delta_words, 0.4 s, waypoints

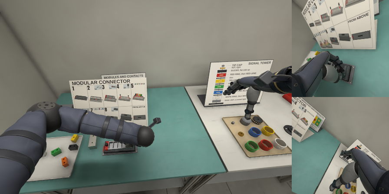R 326 318 310, 0 100 0, -10 0 99, 96, tips 15 -12 123, 21 106 124, 4 106 125, -13 107 122, -28 104 102. L -73 598 308, 0 100 0, 74 0 -67, 11, tips 15 -33 125, 24 -60 125, 7 -59 125, -10 -40 66, -22 -39 60. Base. Head -6 43. Camera 654, 0 68 73, 100 0 0

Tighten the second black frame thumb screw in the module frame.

R left 1 L left 2 cw 45 close 11t505464482i497516493m498515492r500500495l501500496 B500500500
